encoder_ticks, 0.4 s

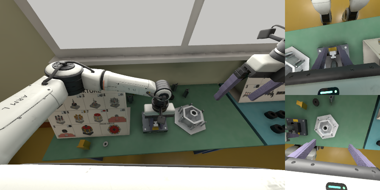R joints 97 76 -79 115 -81 105 -140, 379 -365 297, 0 0 -100, 0 -100 0, 128. L joints 81 1 -103 89 -90 76 92, 331 -71 82, -16 -2 -99, -7 100 0, 44. Torso joints 397. Base. Head 1 52. Camera 145 1 599, 62 1 -79, 2 -100 0
3147,2909,1147,3353,1123,3238,455,128,2965,2055,879,3062,1025,2917,3099,44,397,0,0,2048,2058,2639

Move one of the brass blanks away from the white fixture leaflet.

3147,2909,1147,3353,1123,3239,455,128,2997,2158,880,3206,1023,2926,3134,41,397,0,0,2048,2058,2639
